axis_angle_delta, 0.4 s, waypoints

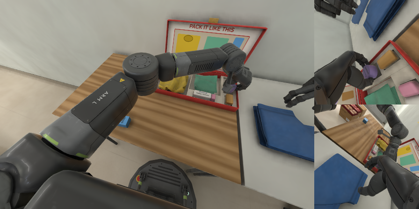R 458 -416 137, 0 0 -100, 4 100 0, 64, tips 15 7 125, 24 86 126, 7 86 125, -10 41 66, -21 39 60. L 590 -243 57, 41 -1 -91, 3 100 0, 37, tips 15 -22 124, 24 -75 126, 6 -74 125, -10 -42 56, -22 -42 51. Base. Camera 147 15 457, 53 16 -83, 24 -97 -4

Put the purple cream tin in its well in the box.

right position: 0.0 -0.1 -0.1; rotation: -0.08 -0.04 -1.00 0.5; gripper: 6.4; thumb: 0.0 0.0 0.0; index: 0.0 -0.1 0.0; middle: 0.0 0.0 0.0; ring: 0.0 0.0 -0.1; little: -0.1 0.0 -0.2
left position: 0.0 0.0 -0.8; rotation: -0.08 -0.17 -0.98 0.5; gripper: 2.3; thumb: 0.0 -1.2 -0.2; index: -0.1 0.6 -0.1; middle: 0.0 0.5 -0.2; ring: 0.0 0.0 0.0; little: 0.1 0.1 0.0
base: -0.1 0.0 0.0
